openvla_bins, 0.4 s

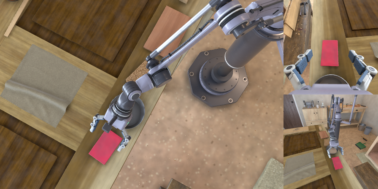R -127 161 1138, -40 73 56, -82 -55 12, 106. Camera 1226, 0 -19 -98

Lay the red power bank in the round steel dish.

127 131 130 128 128 128 255
